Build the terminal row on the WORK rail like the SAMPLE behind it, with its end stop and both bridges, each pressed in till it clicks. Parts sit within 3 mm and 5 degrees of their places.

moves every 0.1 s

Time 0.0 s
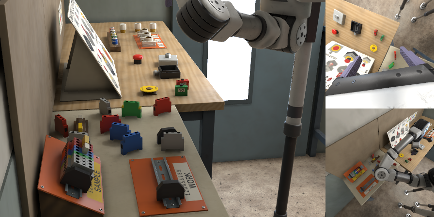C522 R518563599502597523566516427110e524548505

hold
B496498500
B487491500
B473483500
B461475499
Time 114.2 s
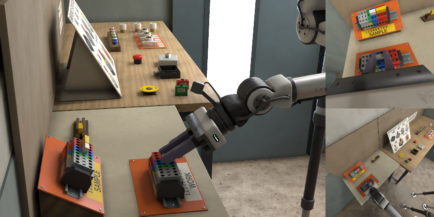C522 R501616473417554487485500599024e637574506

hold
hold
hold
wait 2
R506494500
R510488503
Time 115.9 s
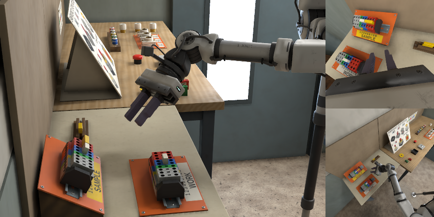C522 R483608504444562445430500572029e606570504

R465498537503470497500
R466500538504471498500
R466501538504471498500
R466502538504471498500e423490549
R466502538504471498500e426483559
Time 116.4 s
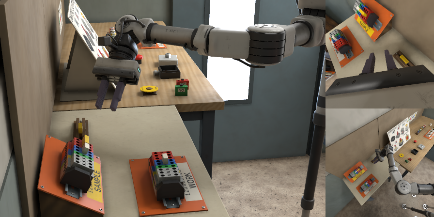C522 R465608523480569430404500527029e562568522

R467502535504472499500e436490563
R468506532504475500500e443505566
R470511526503478500500
R473520518502483500500
R480524507502489501500
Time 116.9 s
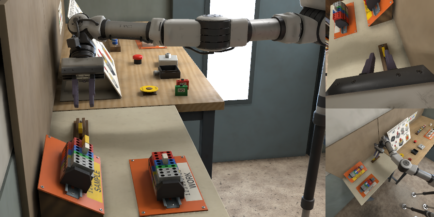C522 R450614537509573432401501487029e535569556

R490522496501494501500
R497516491
R500509493
R500505496
hold
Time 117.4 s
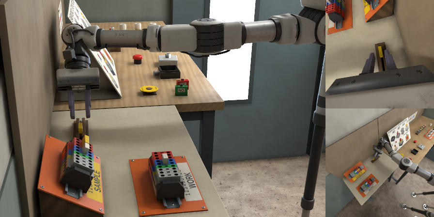C522 R448620535511573433401500484029e532573563

hold
hold
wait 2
R500504496
R501508491500501500500
R501511489
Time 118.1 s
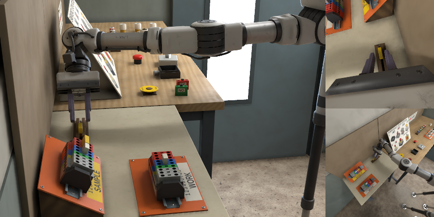C522 R449623532510573433401500485029e532574562

R501511490
R500509495
R500505497
R500502499
hold
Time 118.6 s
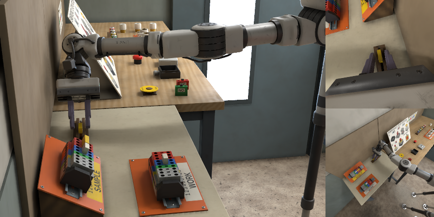C522 R449626530510573433401500485029e533576561

hold
R500500501500500500472
hold
hold
hold
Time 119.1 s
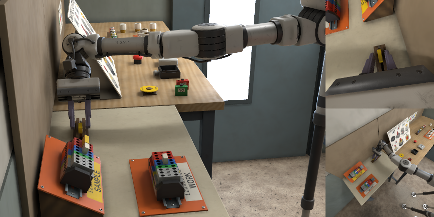C522 R449626530510573433401500485022e533576561

hold
hold
hold
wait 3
R500493500
R501484499
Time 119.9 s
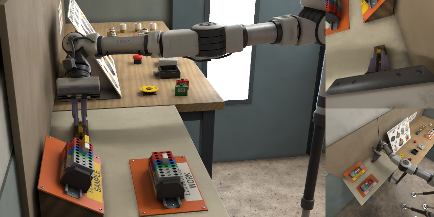C522 R449624530510573433401500485009e533575561

R506472495
R514466489
R527468477
R539475467
R547484461e542477443
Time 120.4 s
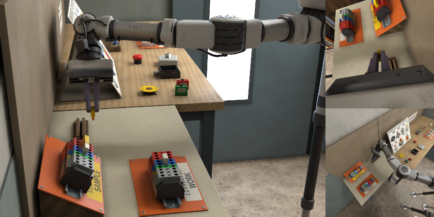C522 R461609520509573432401499486009e542567543

R550492460e546472449
R551497460e547469457
R551500459e548476462
R550502458e549484466
R549503459
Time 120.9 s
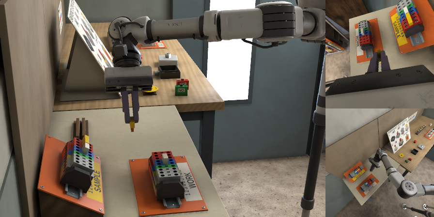C522 R487608499510573433401500485009e567554521

R542502465
R534502471
R523503478
R516503483
R508503490
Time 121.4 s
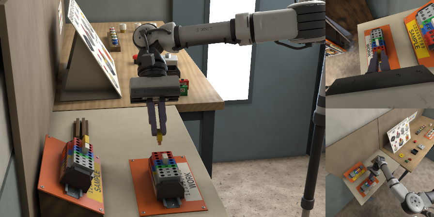C522 R500610486510573433401500485009e583552512

R504502495
hold
hold
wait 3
R501502492508500501500
R503503484516500503500
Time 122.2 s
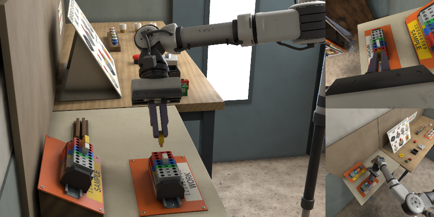C522 R501610484510576435401500485009e585553512

R504503481518500503500
R504503485515500503500
R502502491510500502500
R501502495505500501500
R500504499
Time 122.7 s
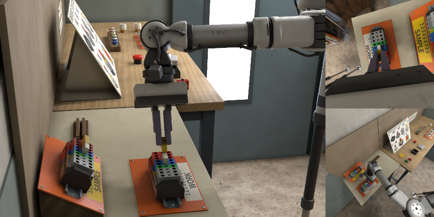C522 R502612478507589454401500485009e589556509

R500506500
R500507500
R500508499
R500509499
hold
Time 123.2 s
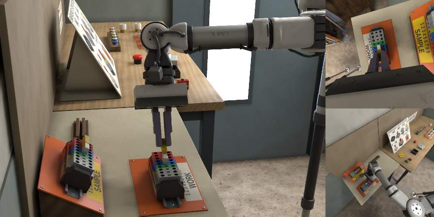C522 R502612478507588453401500485009e589557509

hold
R500506500
R500503501
hold
R500504501
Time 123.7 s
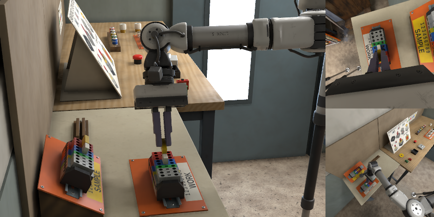C522 R502612478507588453401500485009e589557509

R500506500
R500508500
R500509500
hold
hold
R499506501
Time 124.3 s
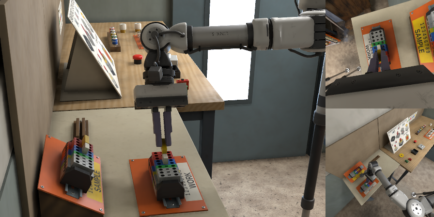C522 R502612478507588453401500485009e589557509

R499503501
hold
R499504501
R499506501
R499508501
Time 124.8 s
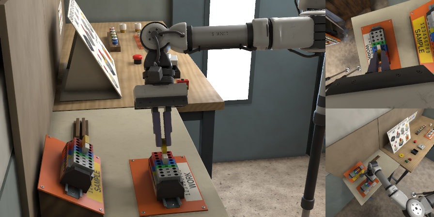C522 R502612478507588453401500485009e589557509

R499509501
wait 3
R499508501
R500507501
R500506500
R499505500
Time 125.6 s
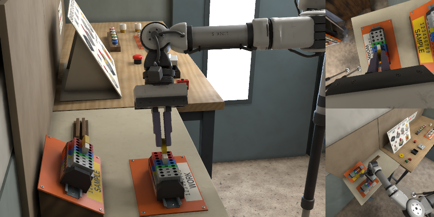C522 R502612478507588453401500485009e589557509

hold
R498505501
hold
R499504502
hold
R499505503
hold
R501504502
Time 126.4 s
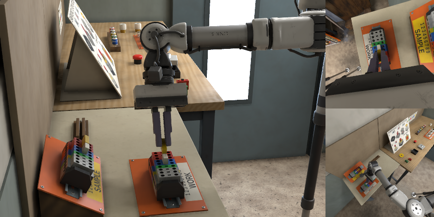C522 R502612478507588453401500485009e589557509

hold
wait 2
R501505501
R501505500
hold
R500504499
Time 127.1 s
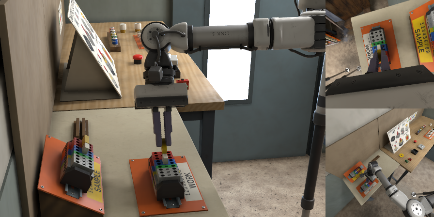C522 R502612478506588453401499485009e589557509

R499504499
R499505499
R498505499
hold
R497504499
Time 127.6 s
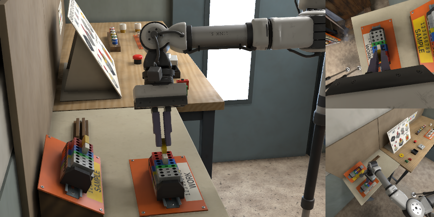C522 R502612478507588454401500485009e588557509

R497504500
R497505501
hold
R498504502
R498504504
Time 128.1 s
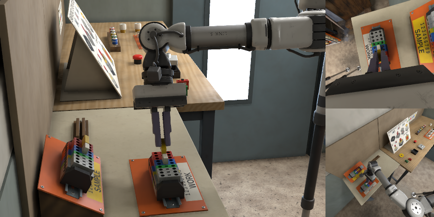C522 R502612478507588453401500485009e588557509

R499504504
R500505504
R501504504
R502504504
R503504502
